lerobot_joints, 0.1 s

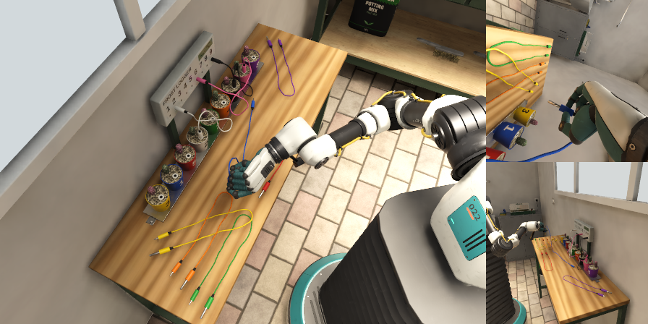R joints -17 43 128 36 -30 -70, 470 -307 184, 88 -27 -39, 29 96 0, 2, tips 19 34 105, 18 58 107, 7 46 62, -10 44 55, -22 42 50. Torso joints 429. Base. Camera 505 154 1064, -9 -50 -86, -98 19 -1
{"j1.pos": -17.0, "j2.pos": 43.1, "j3.pos": 127.8, "j4.pos": 35.6, "j5.pos": -29.5, "j6.pos": -69.6, "grip.pos": 2, "thumb_x.pos": 18.7, "thumb_y.pos": 34.5, "thumb_z.pos": 105.5, "index_x.pos": 18.4, "index_y.pos": 57.5, "index_z.pos": 107.4, "middle_x.pos": 6.5, "middle_y.pos": 45.7, "middle_z.pos": 62.2, "ring_x.pos": -10.3, "ring_y.pos": 43.6, "ring_z.pos": 55.0, "little_x.pos": -22.0, "little_y.pos": 42.3, "little_z.pos": 50.1, "t1.pos": 429.2, "forward.pos": 0.0, "left.pos": 0.0, "turn_left.pos": 0.0}

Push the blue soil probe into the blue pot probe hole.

{"j1.pos": -17.1, "j2.pos": 43.1, "j3.pos": 127.8, "j4.pos": 35.6, "j5.pos": -29.5, "j6.pos": -69.6, "grip.pos": 0, "thumb_x.pos": 20.1, "thumb_y.pos": 44.2, "thumb_z.pos": 101.1, "index_x.pos": 20.6, "index_y.pos": 47.2, "index_z.pos": 101.3, "middle_x.pos": 6.6, "middle_y.pos": 45.7, "middle_z.pos": 62.3, "ring_x.pos": -10.5, "ring_y.pos": 43.8, "ring_z.pos": 54.5, "little_x.pos": -21.6, "little_y.pos": 42.0, "little_z.pos": 50.4, "t1.pos": 429.2, "forward.pos": 0.0, "left.pos": 0.0, "turn_left.pos": 0.0}
